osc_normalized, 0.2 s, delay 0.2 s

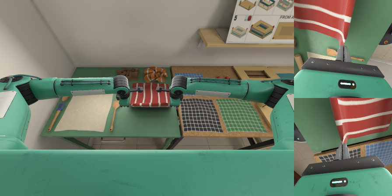R 505 -152 901, 14 -1 -99, 99 -1 14, 3. L 505 123 899, 13 0 -99, -99 0 -13, 3. Base. Head 0 55. Camera 128 0 1506, 57 0 -82, 0 -100 0

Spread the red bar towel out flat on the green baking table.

[-0.120, 0.005, -0.124, 0.002, 0.043, -0.002, 0.93, -0.121, 0.003, -0.121, -0.001, 0.049, -0.001, 0.93, 0.000, 0.000, 0.000, 0.000, 0.000]
